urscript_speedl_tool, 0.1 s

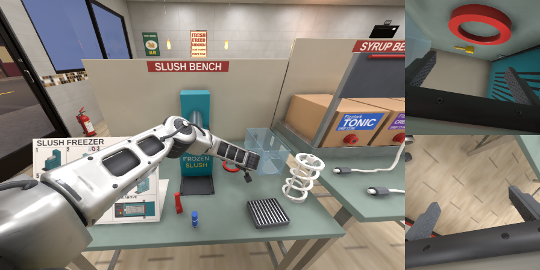R 469 216 -40, 7 94 33, 47 -32 82, 110. L 155 436 543, -6 58 82, -100 0 -7, 110. Base. Head 27 30. Camera 503, 0 49 87, 100 0 0

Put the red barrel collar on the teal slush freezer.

speedl(in_tool([0.000, 0.000, 0.000, 0.00, 0.00, 0.00]), a=5) # right
rq_move(0) # right
speedl(in_tool([0.087, 0.002, 0.059, 0.00, 0.00, 0.00]), a=5) # left
rq_move(0) # left
set_base([0.000, 0.000, 0.00])
set_head([0.00, 0.00])
